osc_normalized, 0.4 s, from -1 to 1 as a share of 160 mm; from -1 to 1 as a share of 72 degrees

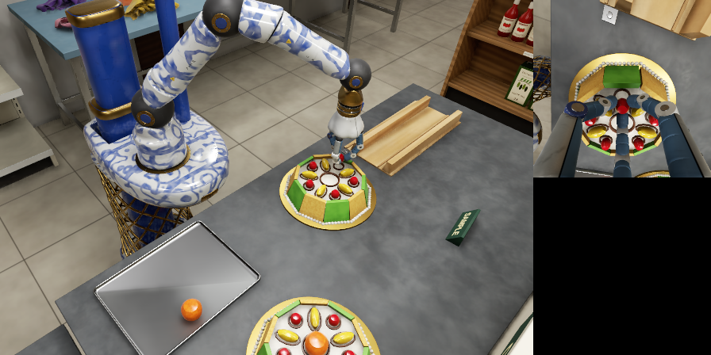R 448 333 940, 0 0 -100, 98 -21 0, 17, tips 0 -16 146, 15 8 146, -13 8 146. Base. Camera 940 -403 1675, -53 49 -69, 68 74 1

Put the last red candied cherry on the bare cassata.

[0.000, -0.004, -0.094, 0.000, 0.000, 0.000, 0.97, 0.000, 0.000, 0.000, 0.000, 0.000, 0.000, 0.000, 0.000, 0.000, 0.000, 0.000, 0.000]
